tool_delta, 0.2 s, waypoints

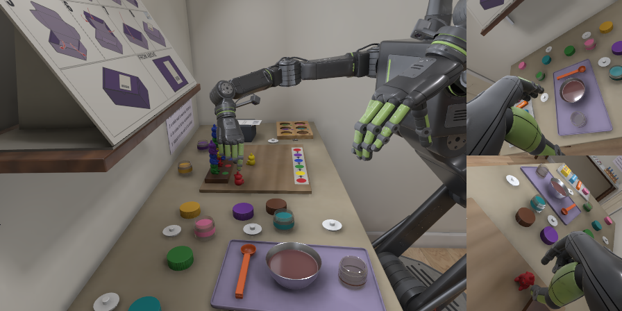R -11 372 875, 0 100 0, 18 -1 -98, 22, tips 15 21 125, 15 73 126, 7 43 74, -10 41 65, -21 39 60. L 247 186 476, 0 100 0, 99 0 15, 96, tips 15 12 123, 21 -106 124, 4 -106 125, -13 -107 122, -28 -104 102. Base. Camera 458, -2 37 93, 100 6 0

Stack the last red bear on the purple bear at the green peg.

R501501503500500498501t500500500i500500500m500500499r500500500l500500500 L501500500500500500500 B500500500
